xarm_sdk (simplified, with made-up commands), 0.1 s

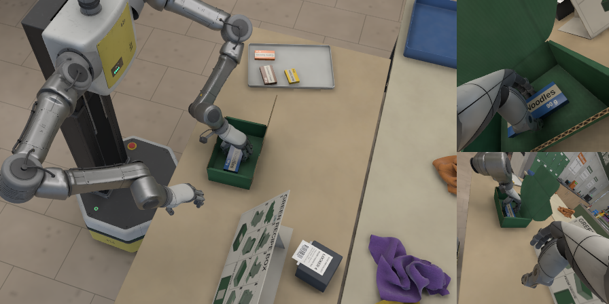R 498 -366 193, 0 2 -100, 64 77 1, 69, tips 12 8 134, 25 94 135, 7 94 135, -11 95 131. L 559 -19 22, 0 0 -100, -100 -8 0, 51, tips 13 -15 134, 25 -83 136, 6 -83 135, -11 -83 131. Base. Camera 906 -1062 1713, -19 52 -83, 94 35 1
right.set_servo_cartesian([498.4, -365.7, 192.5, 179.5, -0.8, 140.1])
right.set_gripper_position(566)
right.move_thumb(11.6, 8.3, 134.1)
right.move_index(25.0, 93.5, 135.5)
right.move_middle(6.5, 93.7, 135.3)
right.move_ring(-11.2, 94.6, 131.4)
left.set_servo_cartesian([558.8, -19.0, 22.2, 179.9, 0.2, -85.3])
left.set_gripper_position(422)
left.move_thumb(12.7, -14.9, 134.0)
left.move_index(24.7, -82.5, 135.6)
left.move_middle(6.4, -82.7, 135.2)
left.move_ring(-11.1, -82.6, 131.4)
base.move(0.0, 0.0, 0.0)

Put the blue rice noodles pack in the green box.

right.set_servo_cartesian([498.3, -365.6, 192.4, 179.6, -0.8, 140.1])
right.set_gripper_position(565)
right.move_thumb(11.7, 7.8, 134.0)
right.move_middle(6.5, 93.8, 135.3)
right.move_ring(-11.2, 95.0, 131.3)
left.set_servo_cartesian([558.4, -18.5, 18.5, 180.0, -0.1, -85.2])
left.set_gripper_position(298)
left.move_thumb(13.7, -29.9, 132.0)
left.move_index(23.9, -74.9, 134.6)
left.move_middle(6.2, -78.1, 134.2)
left.move_ring(-11.0, -80.7, 131.3)
base.move(0.0, -0.1, 0.0)
